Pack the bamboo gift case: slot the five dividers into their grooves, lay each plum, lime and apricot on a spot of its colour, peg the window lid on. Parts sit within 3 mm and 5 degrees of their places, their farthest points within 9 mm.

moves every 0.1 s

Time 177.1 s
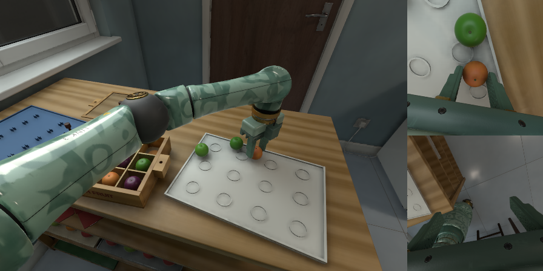C541 R633541280500600500590500456110e625514214 L540609351500600500584500555040e473554323 E526541

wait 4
L500499500
hold
hold
hold
L500491499
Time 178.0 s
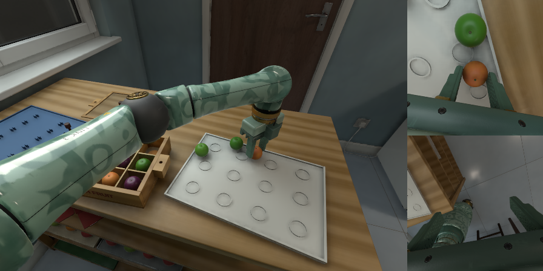C541 R633541280500600500590500456110e625514214 L540609351500600499584500555040e474554323 E526541

L500481499
L498468500
L495459500
L483459500
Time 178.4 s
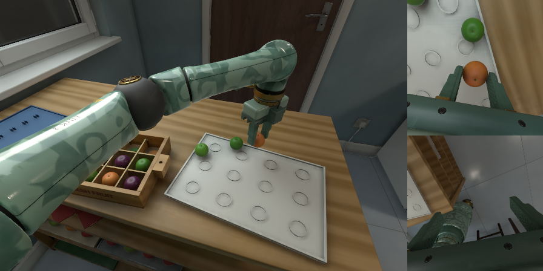C541 R633541280500600500590500456110e625514214 L539594352500600500584500555040e472547324 E526541

L469467500
L457482501
L451495501
L448502500
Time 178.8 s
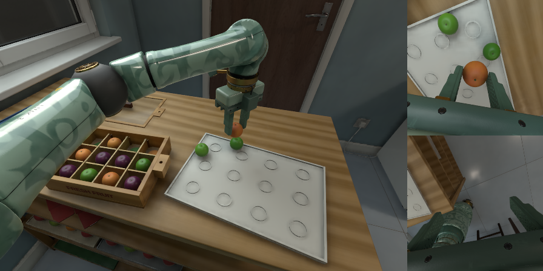C541 R633541280500600500590501456110e625514214 L520588352500600500584500555040e455543329 E526541

L447502500
L447502500
L448502501
L448502501
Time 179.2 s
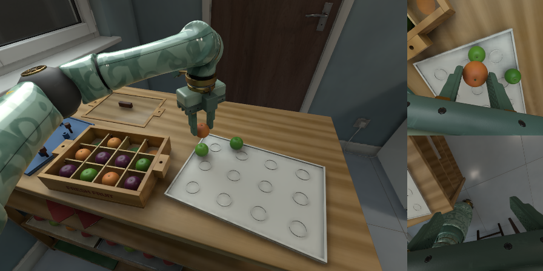C541 R633541280500600500590501456110e625514214 L498588353500600500584500555040e433545329 E526541

L448502501
L447503500
L448503500
L449504501
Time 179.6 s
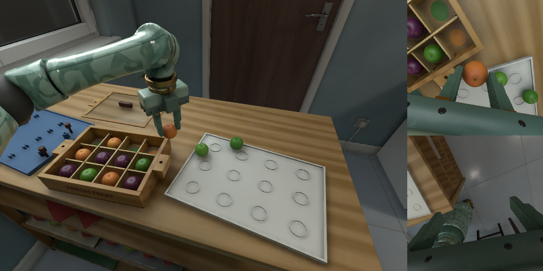C541 R633541280500600500590501456110e625514214 L475589353500600500584500555040e413546323 E526541

L453507501
L468510500
L482510500
L493507499
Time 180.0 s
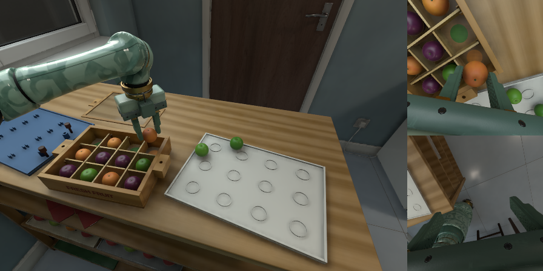C541 R633541280500600500590500456110e625514214 L463593354500600499584501555040e402547317 E526541

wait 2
L500499500
L500500500
L500507500
L500514499
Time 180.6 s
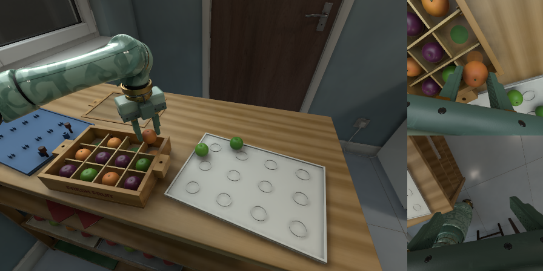C541 R633541280500600500590500456110e625514214 L463595354500600499584501555040e402548316 E526541

L500519499
L500520499501501500500
L500518500
L500514500
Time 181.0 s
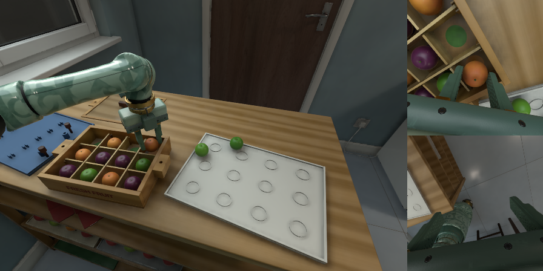C541 R633541280500600500590500456110e625514214 L463604354500600500584500554040e401551316 E526541

L500512500
L499510499
L500505499
hold
